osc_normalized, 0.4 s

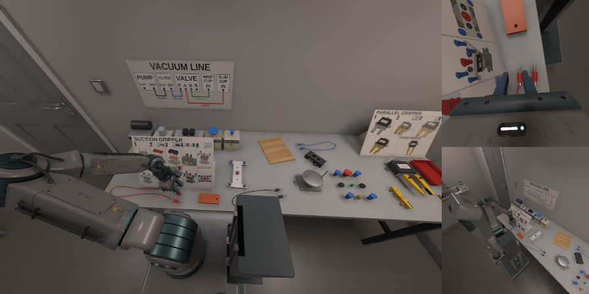R 168 -271 55, -31 5 -95, 13 99 1, 30. Base. Head -87 48. Camera -72 72 788, 3 -66 -75, -100 -5 0

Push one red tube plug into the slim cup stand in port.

[0.082, 0.030, -0.076, -0.027, -0.004, -0.074, 0.46, 0.000, 0.000, 0.000, 0.000, 0.000]
